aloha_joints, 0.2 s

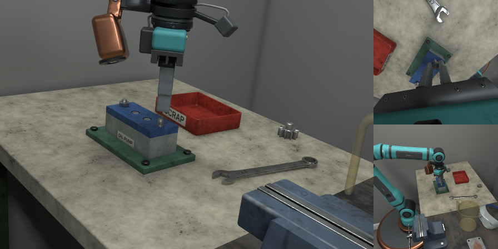R joints 7 -26 128 0 78 -144, 386 -38 105, 0 0 -100, -67 -74 0, 17. Camera -76 -586 339, 64 68 -35, 75 -65 11
[0.114, -0.454, 2.227, -0.002, 1.368, -2.520, 0.15]

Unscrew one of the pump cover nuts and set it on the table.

[0.195, -0.452, 2.224, -0.001, 1.372, -1.963, 0.00]
